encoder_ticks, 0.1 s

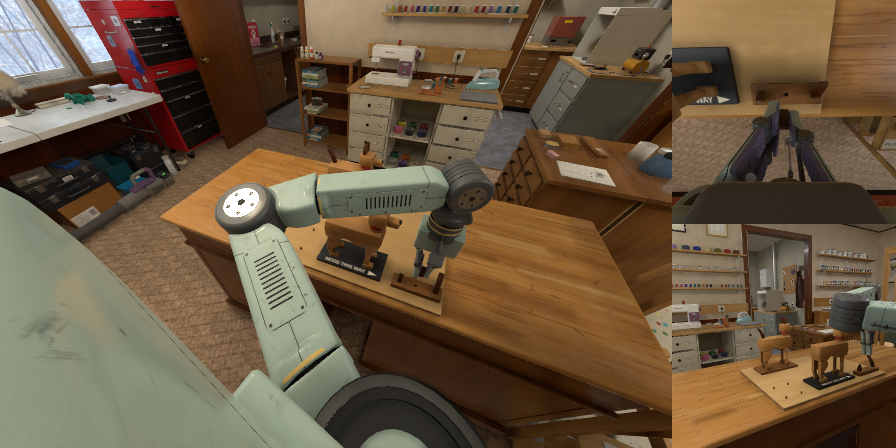R joints -70 96 77 126 77 97 113, 599 41 116, 0 0 -100, 16 -99 0, 11. Torso joints 619. Base. Head 34 45. Camera 224 45 581, 59 39 -71, 56 -83 0
1252,3139,2924,3486,2928,3153,3331,11,619,0,0,2048,2432,2559

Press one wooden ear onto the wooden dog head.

1218,3204,2854,3466,2836,3172,3355,0,618,0,0,2048,2432,2559
